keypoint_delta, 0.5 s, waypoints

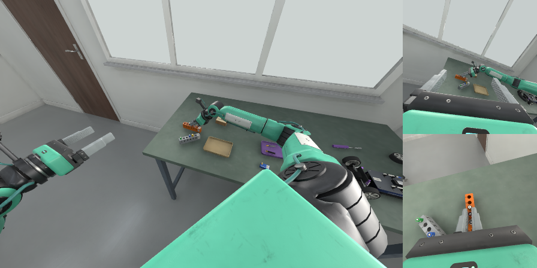R -58 550 660, -66 70 28, 39 0 92, 9. L -301 275 278, 49 7 87, 86 -22 -46, 110. Camera 1404, 0 70 71, 100 0 0

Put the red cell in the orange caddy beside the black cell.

R499504500505501508498501492 L500500500500500500500500500
